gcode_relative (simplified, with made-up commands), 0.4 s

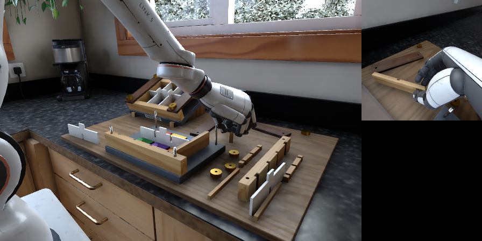R 673 8 60, 41 26 -87, 58 -81 3, 21, tips 21 45 177, 33 87 178, 9 88 178, -14 58 90, -30 55 84. Base. Camera 76 -392 334, 65 68 -33, 72 -70 -3

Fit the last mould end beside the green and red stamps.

G91 G1 X22.1 Y15.5 Z30.3 A-4.6 B5.6 C0.1 S22.5
M100 (thumb) -0.1 -0.9 0.0
M100 (index) 0.1 1.1 0.0
M100 (middle) 0.0 0.9 0.0
M100 (ring) 0.1 -0.3 4.0
M100 (little) -0.2 -0.1 1.2
